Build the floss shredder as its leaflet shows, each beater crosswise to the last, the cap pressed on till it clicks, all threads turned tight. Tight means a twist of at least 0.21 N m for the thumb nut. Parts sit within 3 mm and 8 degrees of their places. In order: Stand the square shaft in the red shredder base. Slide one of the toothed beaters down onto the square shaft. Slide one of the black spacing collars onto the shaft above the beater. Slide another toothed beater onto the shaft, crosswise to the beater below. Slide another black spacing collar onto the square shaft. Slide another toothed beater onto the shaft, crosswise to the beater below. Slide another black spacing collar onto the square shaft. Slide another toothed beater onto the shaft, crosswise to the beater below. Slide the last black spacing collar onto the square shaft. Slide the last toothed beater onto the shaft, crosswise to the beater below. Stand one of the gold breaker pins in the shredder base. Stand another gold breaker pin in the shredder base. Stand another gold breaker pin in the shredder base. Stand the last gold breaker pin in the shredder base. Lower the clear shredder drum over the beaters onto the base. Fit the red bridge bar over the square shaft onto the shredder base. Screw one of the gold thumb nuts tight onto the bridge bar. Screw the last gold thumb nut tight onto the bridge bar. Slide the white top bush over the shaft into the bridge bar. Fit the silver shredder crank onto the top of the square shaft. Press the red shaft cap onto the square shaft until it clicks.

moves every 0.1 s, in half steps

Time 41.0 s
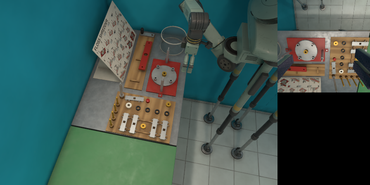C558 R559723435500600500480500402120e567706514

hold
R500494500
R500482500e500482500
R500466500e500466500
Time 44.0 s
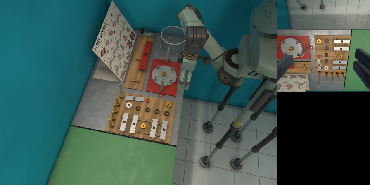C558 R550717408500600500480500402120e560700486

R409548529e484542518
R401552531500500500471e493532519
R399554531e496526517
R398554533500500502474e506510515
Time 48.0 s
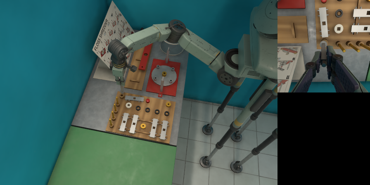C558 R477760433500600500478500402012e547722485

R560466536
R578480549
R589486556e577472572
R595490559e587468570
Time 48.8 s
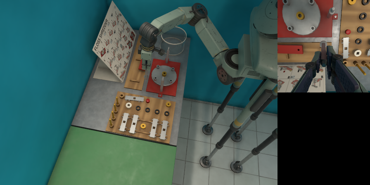C558 R513754454499600500479500402012e577716510

R597490559
R593488557e608482537
R591492555e614480530
R578500547e594496523
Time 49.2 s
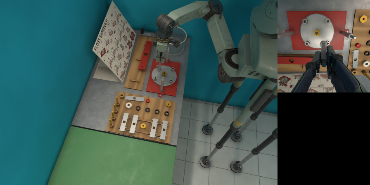C558 R532752465499600500479500402012e598715519

R562516537500498498500
R538534523
R518544510
R504530501
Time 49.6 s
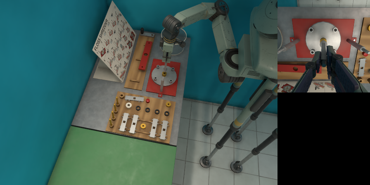C558 R539759469500600500480500402012e609720522

hold
R500500500
hold
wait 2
R500508500
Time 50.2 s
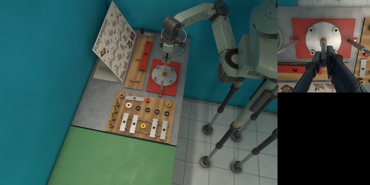C558 R539760469500600500480500402012e609721523

R500516500
R498520500
R498520502
R500520500
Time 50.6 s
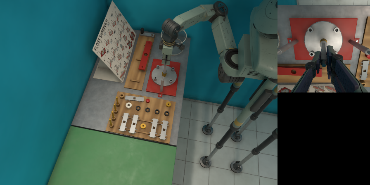C558 R539764470500600500480500402012e609723523

R502520500
R500516500
R500510500
R500504500
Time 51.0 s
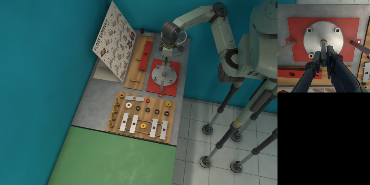C558 R539767470500600500480500402012e609725524

hold
hold
R500502500500500500510
R500502500500500500508
hold
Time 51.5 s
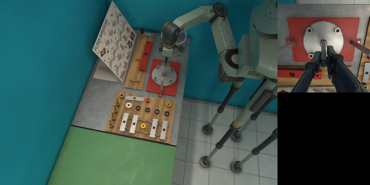C558 R539767470500600500480500402016e609725524

hold
R500480500
R500446500
R499426496
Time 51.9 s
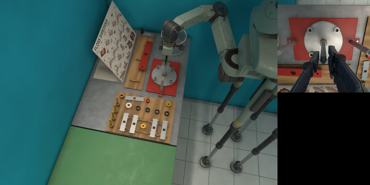C558 R539763470500600500480499402020e609723523

R499430490500502500500
R495450479500510498503e486458484
R493474465499520496503e479456481
R491496451497530492504
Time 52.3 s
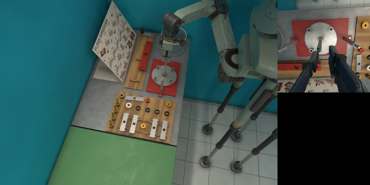C558 R538752465501600499473500404023e606714520

R487510439497536492500
R486516431497538492500
R487516427497538492500
R487516427495538493504e443500482
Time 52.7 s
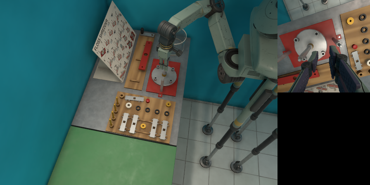C558 R535754452506600497449500414024e597707515

R486516429493538493500e436522489
R486520429493538495503e441518486
R486520431493538495500e445518486
R488524429493538495500e445522484
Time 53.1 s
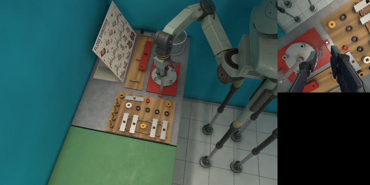C558 R533758437509599491428500431031e584710512

R486530429491538495500e449522483
R485536427491538495503e453518481
R486538429492538497500e458510478
R486540429492538497500e457518480
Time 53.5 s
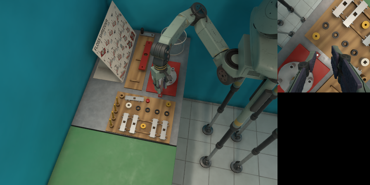C558 R529765423509598483412500453034e574714508

R486542429492540497500e453532481
R485542427492540497504e454530478
R484540430492538499500e462512475
R484540430490538499503e468500472
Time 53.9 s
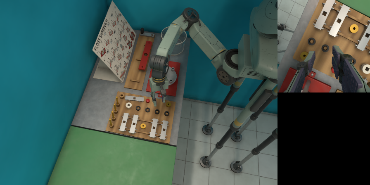C558 R526774408505597476402500479038e565718503

R485540427490540499500
R485542427490540499500
R484540430490538501500
R485536438492534501500
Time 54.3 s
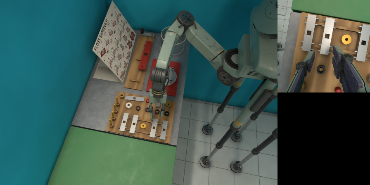C558 R523782393499595469400501507040e557717496

R489528449494528503500
R491518467496518503503
R496508484496510503500
hold
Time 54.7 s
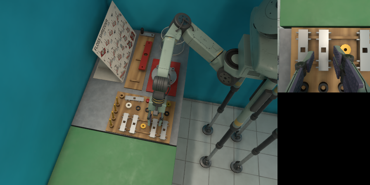C558 R521787385493594467402500521043e553716490

hold
hold
hold
hold
R499518494
